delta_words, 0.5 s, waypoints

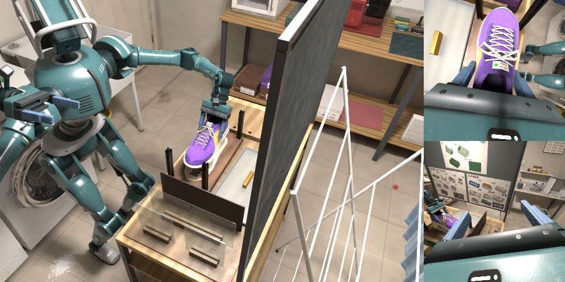R -370 535 665, 98 8 -19, -15 -34 -93, 110. L 14 867 967, -23 86 -45, -89 -1 45, 78. Base. Camera 1028, 2 69 73, 100 -2 0

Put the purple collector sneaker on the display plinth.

R right 0 L down 23 tipaway 0 close 10 B500500500
